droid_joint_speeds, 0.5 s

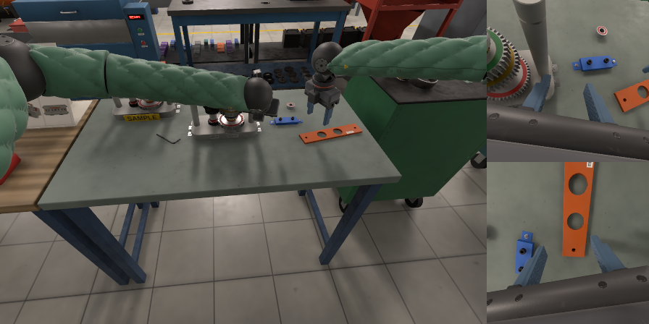R joints 100 52 -111 100 -93 79 113, 813 -342 89, 6 -12 -99, -90 -44 0, 69. L joints 94 19 -105 103 -137 62 82, 827 -146 107, 66 -24 -71, -34 -94 0, 52. Torso joints 636. Base. Head -6 45. Camera 146 -11 576, 69 -7 -72, -10 -100 0

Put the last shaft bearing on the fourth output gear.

[-0.10, 0.15, 0.01, -0.15, 0.18, -0.12, 0.13, 0.37, -0.04, -0.31, 0.04, -0.37, 0.08, -0.03, -0.07, 0.52, 0.002, 0.000, 0.000, 0.000, 0.00, 0.00]
